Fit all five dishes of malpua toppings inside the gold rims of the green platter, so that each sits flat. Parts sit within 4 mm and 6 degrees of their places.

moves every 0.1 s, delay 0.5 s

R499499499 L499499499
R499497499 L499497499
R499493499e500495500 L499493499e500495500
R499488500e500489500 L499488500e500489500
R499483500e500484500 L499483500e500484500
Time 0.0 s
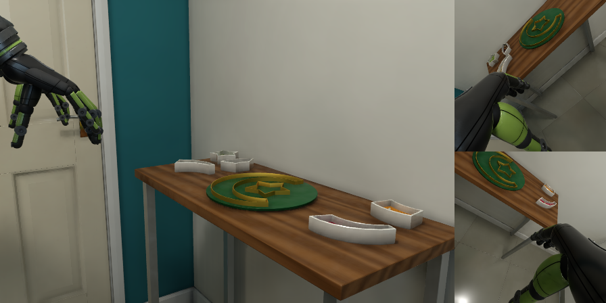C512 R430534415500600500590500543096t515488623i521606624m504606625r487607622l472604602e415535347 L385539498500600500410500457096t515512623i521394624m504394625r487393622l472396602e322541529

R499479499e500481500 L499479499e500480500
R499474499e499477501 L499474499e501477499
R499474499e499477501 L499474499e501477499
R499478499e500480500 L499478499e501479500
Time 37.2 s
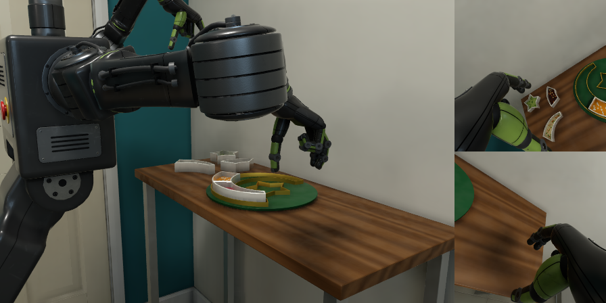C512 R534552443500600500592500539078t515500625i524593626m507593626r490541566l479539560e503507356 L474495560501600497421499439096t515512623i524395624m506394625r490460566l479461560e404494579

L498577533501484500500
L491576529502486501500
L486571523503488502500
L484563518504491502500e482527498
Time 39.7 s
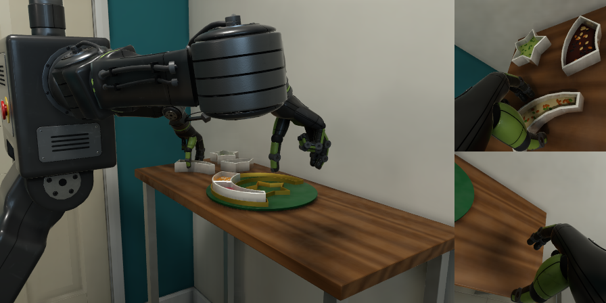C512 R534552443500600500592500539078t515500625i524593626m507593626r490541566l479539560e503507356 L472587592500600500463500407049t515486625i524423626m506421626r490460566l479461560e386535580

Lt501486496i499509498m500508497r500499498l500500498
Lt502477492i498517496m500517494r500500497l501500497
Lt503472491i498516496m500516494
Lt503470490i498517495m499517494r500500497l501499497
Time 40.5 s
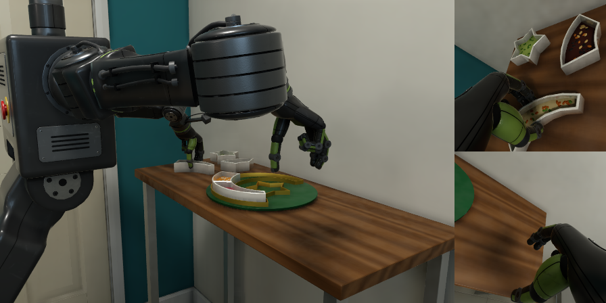C512 R534552443500600500592500539078t515500625i524593626m507593626r490541566l479539560e503507356 L472587592500600501464500407030t515478624i523432625m506431625r490460563l479461557e386535580

Lr500499497l500499498
hold
Lr500499498l500499498
L499497500
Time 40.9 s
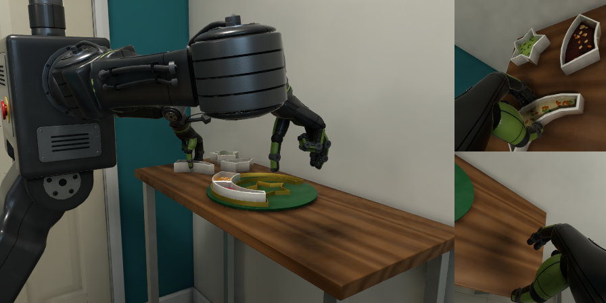C512 R534552443500600500592500539078t515500625i524593626m507593626r490541566l479539560e503507356 L471587591500600500463500407030t515478624i524433625m506432625r490460560l479460555e385535580

L499489500
L499478499t502469490r500499499l500499499
L500471499
L500470499
L507470496i498515496r499498499e510488503
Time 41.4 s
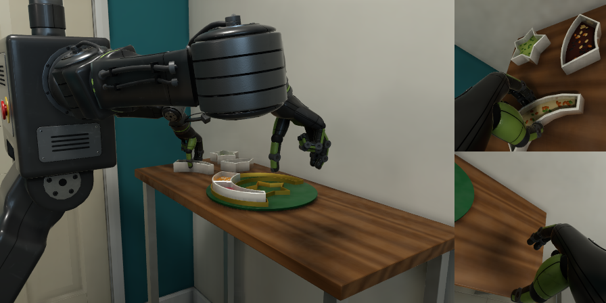C512 R534552443500600500592500539078t515500625i524593626m507593626r490541566l479539560e503507356 L471587591500600501464500407030t515478624i524433625m506432625r490459557l478459552e385534580

L515472491
L529482484
L541493478500501500500t503470490m500515494
L546498474
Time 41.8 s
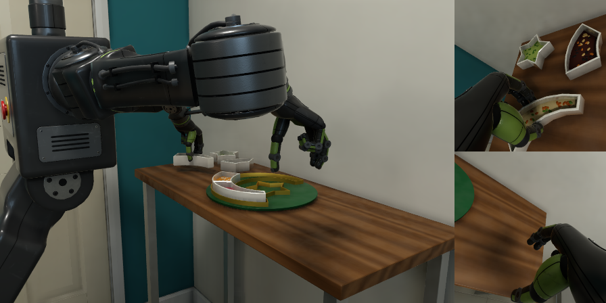C512 R534552443500600500592500539078t515500625i524593626m507593626r490541566l479539560e503507356 L471578591500600501464501407030t515478624i524433625m506432625r490458556l478458551e386531581

L546499473500501500500t503472491i499514496
L546498474
L546498475e550498479
L546498474m499514495e547497476
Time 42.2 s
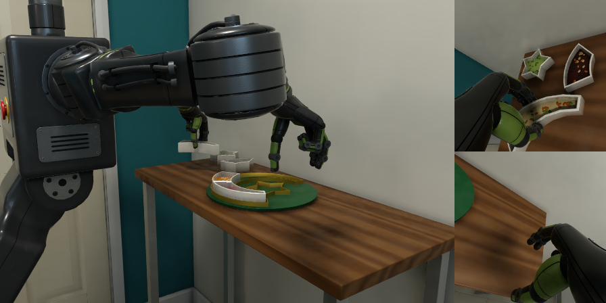C512 R534552443500600500592500539078t515500625i524593626m507593626r490541566l479539560e503507356 L481569587500600500463500407030t515478624i523433626m506432625r490457555l478458551e399530580

L546498474500501499500t503473492e545496473
L545498475i498513496e543495470
L544498476e543493466
L541501477e538495464
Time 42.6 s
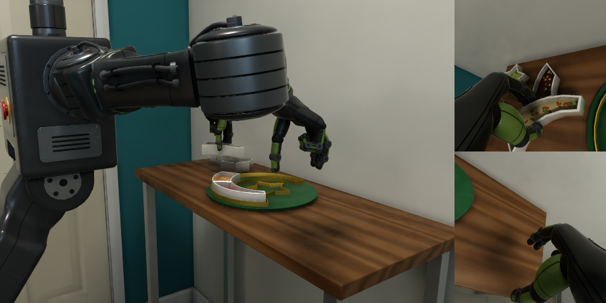C512 R534552443500600500592500539078t515500625i524593626m507593626r490541566l479539560e502507356 L502569576499600500462500407030t515478624i524433626m507432625r489457555l478458551e421531573

L535504480500501499500e532495466
L526510486
L516515492
L506517497
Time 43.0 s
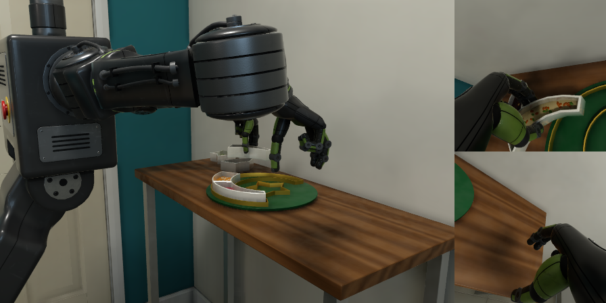C512 R534552443500600500592500539078t515500625i524593626m507593626r490541566l479539560e502507356 L525569563499600500462500408030t515478624i524433626m507432625r489457555l478458551e440529560

L501515500
L498509501
hold
hold
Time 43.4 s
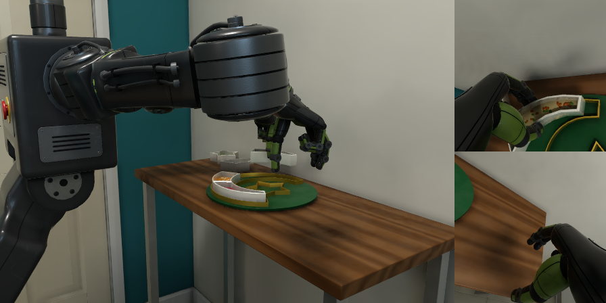C512 R535552442500600500592500539078t515500625i524593626m507593626r490541566l479539560e503507356 L537574556499600500461500408030t515478624i524433626m507432625r489457555l478458551e451529548

L499498500
L499498500
L499499500
L498501500500498499500
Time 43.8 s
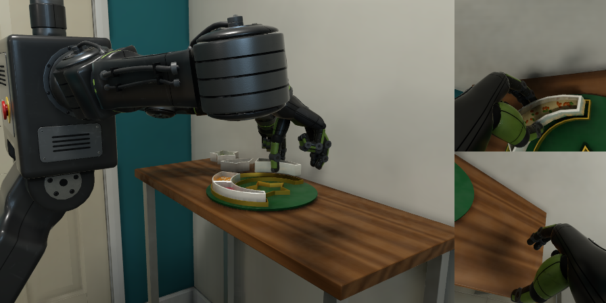C512 R534552443500600500592500539078t515500625i524593626m507593626r490541566l479539560e503507356 L538579556500600500461500408030t515478624i524433626m507432625r489457555l478458551e451531546

L498503501499497499500
L498504501
L499504500
L498503500t504473492
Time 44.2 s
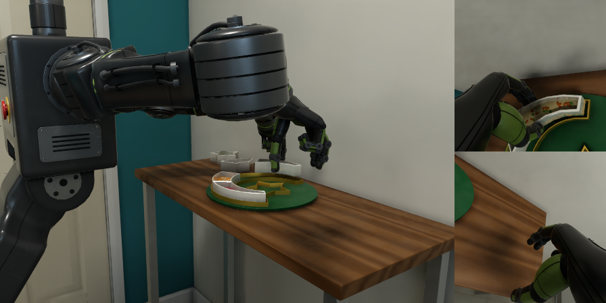C512 R534552443500600500592500539078t515500625i524593626m507593626r490541566l479539560e503507356 L538579556500600500461500408030t515478624i524433626m507432625r489457555l478458551e451531546

L498503500
L498503501
L498503500
L499502500
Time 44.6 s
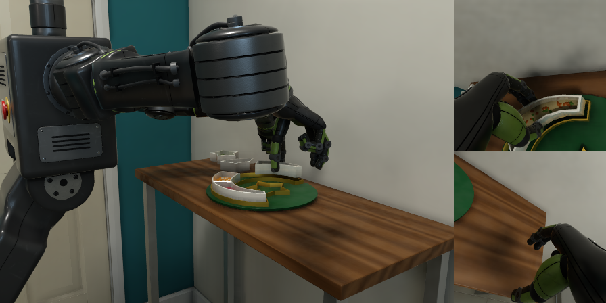C512 R534552443500600500592500539078t515500625i524593626m507593626r490541566l479539560e503507356 L538581556501600499463500407030t515478624i524433626m507432625r489457555l478458551e451532546

L499502500
L498503500
L498503500
hold
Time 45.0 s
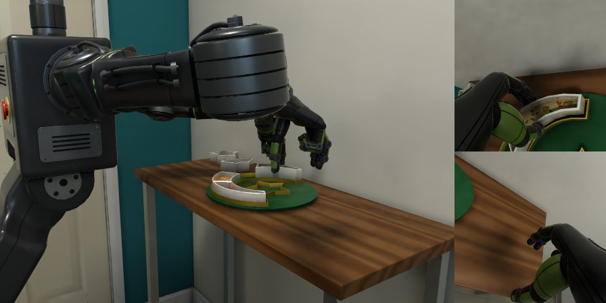C512 R534552443500600500592500539078t515500625i524593626m507593626r490541566l479539560e503507356 L538583556501600499463500407030t516478624i524433626m507432625r489457555l478458551e451533545

L499499500
hold
hold
Lt502482496i499508498m499509497
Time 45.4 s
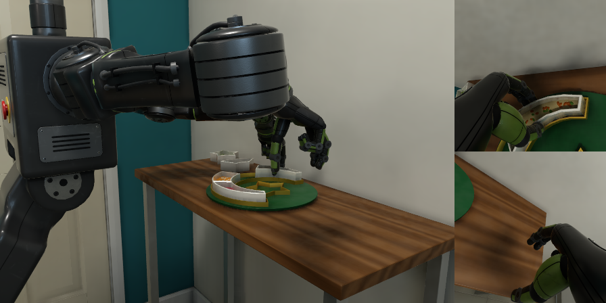C512 R534552443500600500592500539078t515500625i524593626m507593626r490541566l479539560e503507356 L538585556501600499463500407030t516478624i524433626m507432625r489457555l478458551e451534545

L498498500t500496499i500502499m500502499
Lt500502500i500498500m500499500
Lt500503500i500497500m500497500
Lt500506500i500492500m500494500r500501501l500500501
Lt500511500i499486500m500486500r500502504l501502503
Lt500508500i499489500m500489500l501503504
Lt500504500m499494500r500502506l501501504
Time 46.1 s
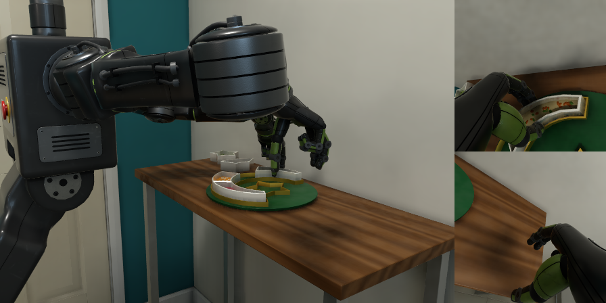C512 R534552443500600500592500539078t515500625i524593626m507593626r490541566l479539560e503507356 L538585556501600499463500407032t516479624i525432625m507431626r489457555l478458551e451534545

L498499502t500499500i500499500r500500504l500500502
Lr500500503l500500502
Lr500500502l500500502
Lr500500502
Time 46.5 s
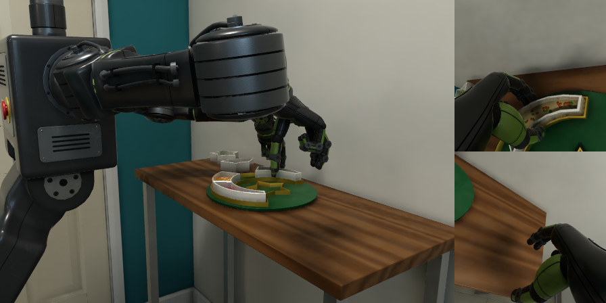C512 R534552442500600500592500539078t515500625i524593626m507593626r490541566l479539560e503507356 L538585556501600499463500407050t515487625i524422626m507421626r490458558l478459553e451534545

Lr500500502l501500502
Lr500500502
L498492500
L498478500l500501501
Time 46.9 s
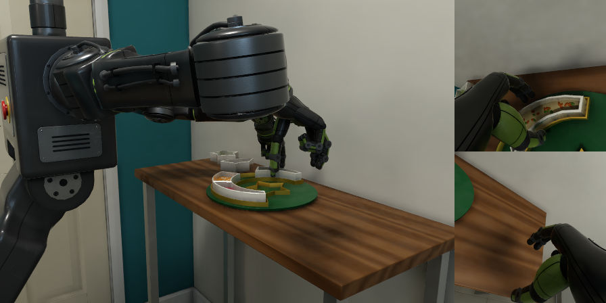C512 R534552443500600500592500539078t515500625i524593626m507593626r490541566l479539560e503507356 L538585557501600499463500407054t515488624i524419626m506418626r490459564l478460557e451534545

L498467502r500500501
L496466504500499500500
L488474514500493500500t500504500i500496500m500496500e497485510
L477486529500482500500
L469493541500475501500t500508500i500492500m500492500
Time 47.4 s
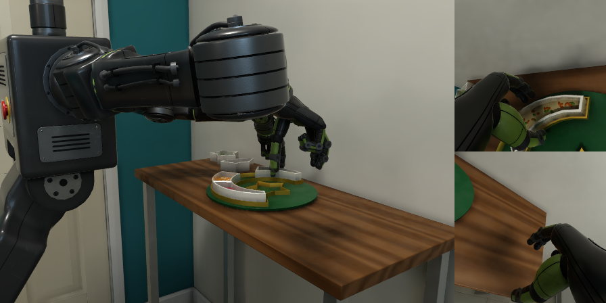C512 R534552443500600500592500539078t515500625i524593626m507593626r490541566l479539560e503507356 L538582557501600499463500407054t515488624i524419626m506418626r490459565l479460559e451532546

L466498545500472501500
L466499545501471501500t500509500i500492500m500492500
L466500542501471501500i500494500
L469501539500474501500
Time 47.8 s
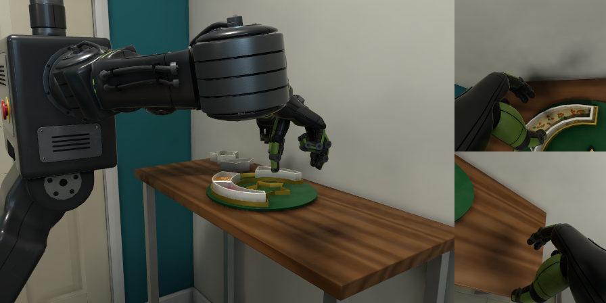C512 R534552442500600500592500539078t515500625i524593626m507593626r490541566l479539560e503507356 L535570561501600500471500404057t515489625i524417626m506417626r490460566l478461559e449527551

L474504534500479500500
L479508526501485500500
L485513517
L492512509500498500500
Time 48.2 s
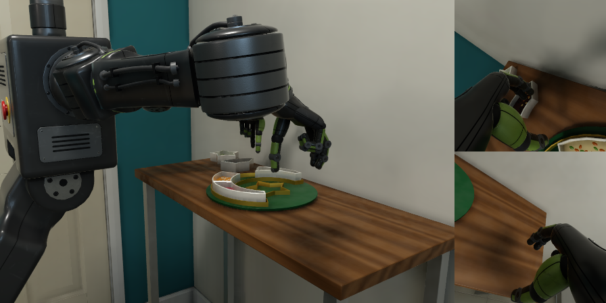C512 R534552443500600500592500539078t515500625i524593626m507593626r490541566l479539560e503507356 L519570582500600500518500402077t515499625i524407626m506407626r490460566l478461559e446527555

L496505503
L498500500
hold
hold
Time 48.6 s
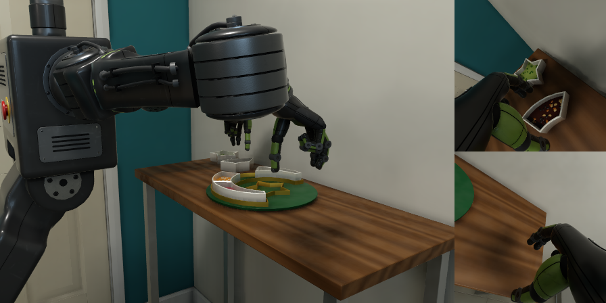C512 R534552443500600500592500539078t515500625i524593626m507593626r490541566l479539560e502507356 L510573593500600500540501408080t515501624i524406626m506406626r490460566l478461559e444528557

hold
L500512501
L501525501
L501528501
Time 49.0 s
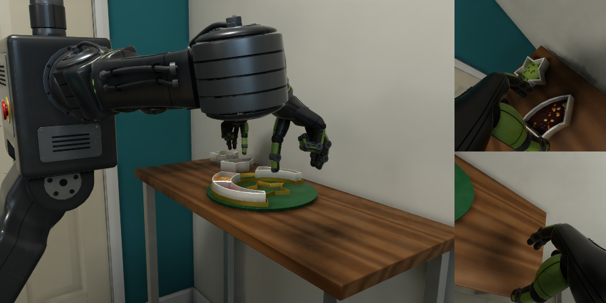C512 R534552442500600500592500539078t515500625i524593626m507593626r490541566l479539560e502507356 L509575595500600500540500408080t515501624i524406626m506406626r490460566l478461559e443529557

L500521501t500494500i500505500m500505500e504504493
L498512500t500488500i500511500m500511500
L498504500m500512500
L498501500t500489500i500510500m500512500
Lt500490500i500511500
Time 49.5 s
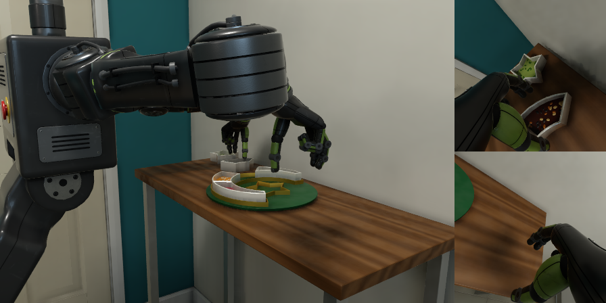C512 R534552443500600500592500539078t515500625i524593626m507593626r490541566l479539560e502507356 L510582595500600500540500408080t515501624i524406626m506406626r490460566l478461559e445532554

Lt500499500i499500500m500501499
Lt500490499i499502499m500505498r500500498l501499499
Lt501478496i499507499m500510497r500500497l501499497
L498499500t502471494i499513498m500514496
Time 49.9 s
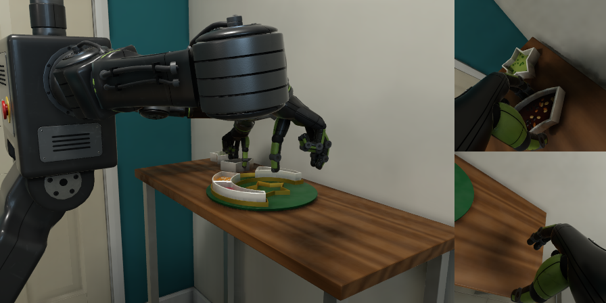C512 R534552443500600500592500539078t515500625i524593626m507593626r490541566l479539560e502507356 L510587595500600500540500408057t515489625i524417626m506418626r490460566l478461559e445532554

Lr500500497
Lt502469492i499518497m500520495r500500497l501500498
L498497500l501500498
L498488500r500500497l500500498
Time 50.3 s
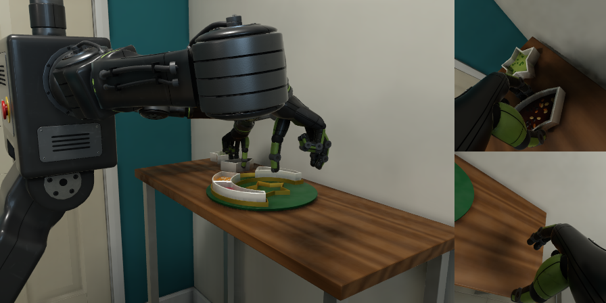C512 R534552443500600500592500539078t515500625i524593626m507593626r490541566l479539560e502507356 L510587595500600500540500408052t515486625i523419625m506419625r490459565l479461559e445532553

L499477500i498516498m499518496l500500498
L499471500
L498469498r500499497l500499498
L498468491
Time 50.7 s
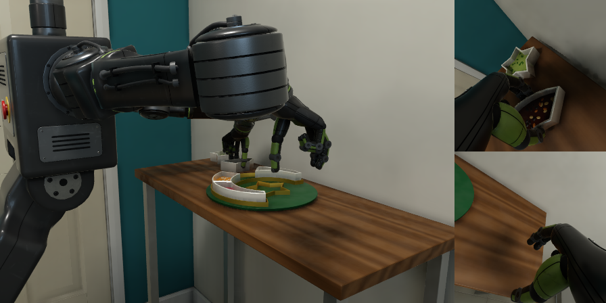C512 R534552443500600500592500539078t515500625i524593626m507593626r490541566l479539560e502507356 L510587595500600500540500408050t515485624i524421625m507420625r490460561l479460555e445532554

L498472479499499500500t502470493i499515498m500517496l500499498
L499482462499497501500
L500493449500495501500t502472494i499514498m500516496r500499499l500499499e506499492
L501499443500495500500e509489493
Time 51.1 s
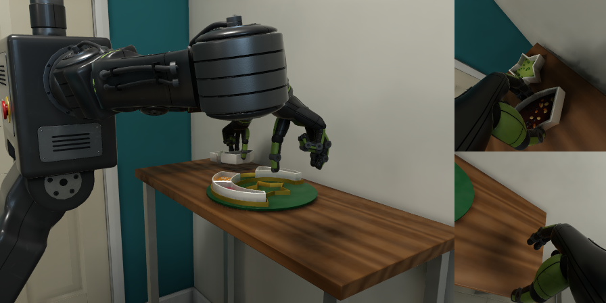C512 R534552443500600500592500539078t515500625i524593626m507593626r490541566l479539560e502507356 L510577595500600500540500408050t515485624i523421626m506420625r490460559l479460553e444528556

L500499445500495500500t502473494i499513498e510478493
L498500452499496500500r500499499e513477491
L498502460499496501500e511483488
L499507471e510489488
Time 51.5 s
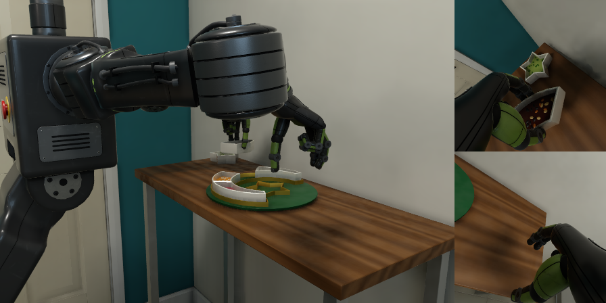C512 R534552443500600500592500539078t515500625i524593626m507593626r490541566l479539560e502507356 L511569580500600500544500410050t515485624i524421626m506420626r490459557l478459551e445527556

L499510480e507495491
L499506490
hold
L498499500
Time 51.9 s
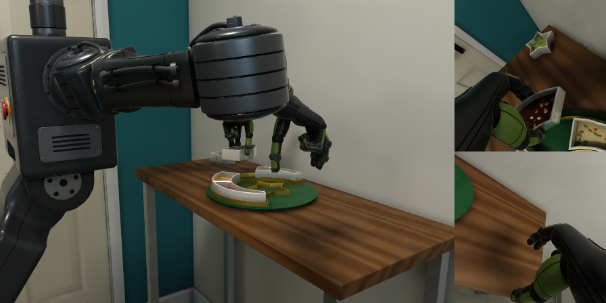C512 R534552442500600500592500539078t515500625i524593626m507593626r490541566l479539560e502507356 L511570559500600501549501413050t516486624i524421626m506420626r490457556l478458551e449519553

hold
hold
L499501501
L499503502
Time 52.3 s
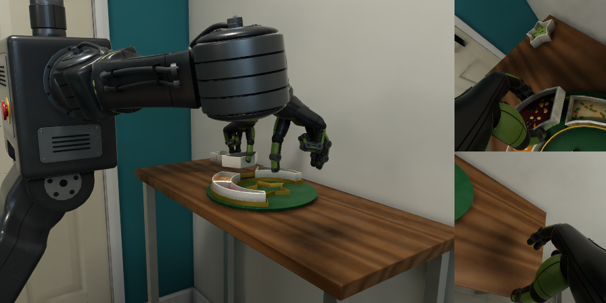C512 R535552443500600500592500539078t515500625i524593626m507593626r490541566l479539560e503507356 L511573553499600500550501413050t516486624i524421626m506420626r490457556l478458551e451518550

L499504502500501499500e500500500
L499504501e500497500
L498504501e501497499
L498503500e502498498
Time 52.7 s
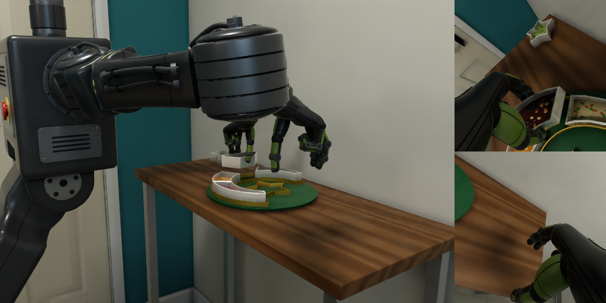C512 R534552443500600500592500539078t515500625i524593626m507593626r490541566l479539560e503507356 L511573553499600500550500413050t516486624i524421626m506420626r490457556l478458551e451518550

L498503500
L499504500
L499504500
L498503500
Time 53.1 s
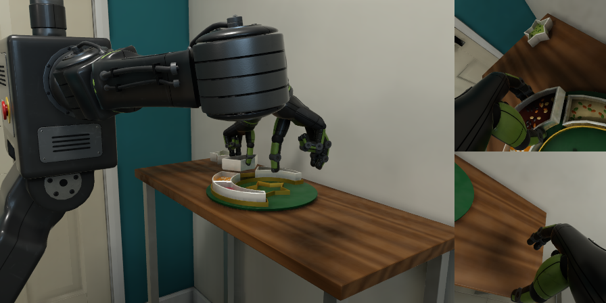C512 R534552443500600500592500539078t515500625i524593626m507593626r490541566l479539560e503507356 L511576554500600500549500413050t516486624i524421626m506420626r490457556l478458551e450518551

L498503500
L498504500
L499504500
L499503500
